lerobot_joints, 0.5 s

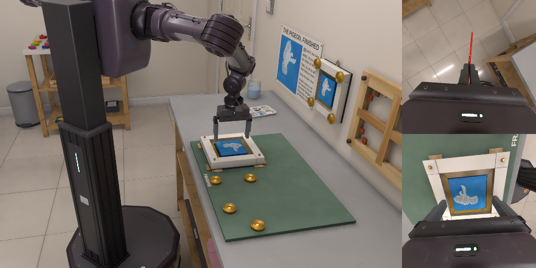R joints 77 113 -111 128 -60 -15 -125, 206 -428 94, 0 0 -100, -71 71 0, 110. L joints -29 98 16 126 -58 -21 135, 439 362 197, 41 8 -91, 18 -98 0, 3. Torso joints 761. Base. Camera -826 -971 725, 74 49 -47, 56 -83 1
{"right_j1.pos": 76.6, "right_j2.pos": 113.5, "right_j3.pos": -110.8, "right_j4.pos": 128.4, "right_j5.pos": -59.9, "right_j6.pos": -15.3, "right_j7.pos": -125.4, "right_grip.pos": 100, "left_j1.pos": -29.5, "left_j2.pos": 97.9, "left_j3.pos": 16.2, "left_j4.pos": 125.9, "left_j5.pos": -57.8, "left_j6.pos": -20.8, "left_j7.pos": 135.4, "left_grip.pos": 3, "t1.pos": 761.5, "forward.pos": 0.0, "left.pos": 0.0, "turn_left.pos": 0.0}

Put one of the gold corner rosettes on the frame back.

{"right_j1.pos": 76.6, "right_j2.pos": 113.5, "right_j3.pos": -110.8, "right_j4.pos": 128.5, "right_j5.pos": -59.9, "right_j6.pos": -15.4, "right_j7.pos": -125.3, "right_grip.pos": 100, "left_j1.pos": -29.4, "left_j2.pos": 97.8, "left_j3.pos": 16.1, "left_j4.pos": 125.9, "left_j5.pos": -57.8, "left_j6.pos": -20.8, "left_j7.pos": 135.3, "left_grip.pos": 0, "t1.pos": 761.5, "forward.pos": -4.0, "left.pos": -1.4, "turn_left.pos": -10.7}
